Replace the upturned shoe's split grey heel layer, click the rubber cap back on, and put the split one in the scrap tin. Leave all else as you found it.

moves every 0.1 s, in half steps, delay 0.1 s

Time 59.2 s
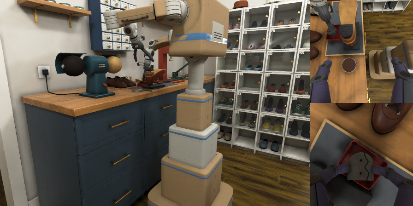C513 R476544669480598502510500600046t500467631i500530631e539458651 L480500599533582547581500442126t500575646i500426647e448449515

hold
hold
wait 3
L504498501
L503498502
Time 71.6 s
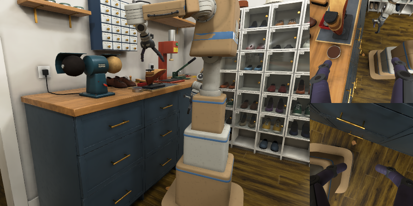C513 R568609647475597507528500596058t500462637i500537638e618497660 L495500572523582552591500460126t500575646i500426647e480450482

B500500574
B500500572
B500500568
B500500559
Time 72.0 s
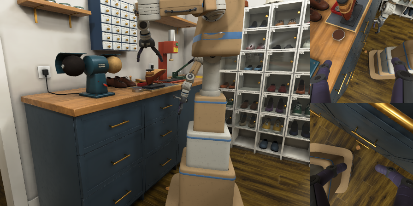C513 R547609641474597501506500600058t500462637i500537638e593497665 L491500551511582556598500481126t500575646i500426647e497450461

B500500548
B500500537
B500500524
B500500511
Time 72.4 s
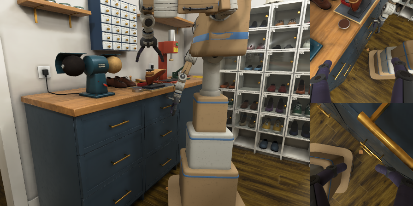C513 R533609634474597497491500600058t500462637i500537638e575497664 L492500537502582557600500496126t500575646i500426647e512450448

hold
hold
B500500500
R502500499 L504500498
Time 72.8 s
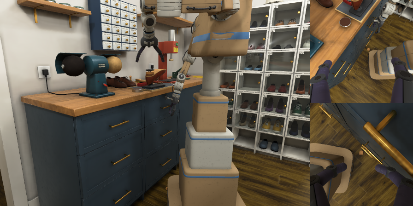C513 R532609633474597497489500599058t500462637i500537638e573497664 L492500535501582557600500498126t500575646i500426647e514450447

R502506499e509514496 L504506498e499514503
R501512497e517524495 L501514497e500526504
R502518499e516530496 L502520499e500532504
R500524500e513534495 L502524499e500536504
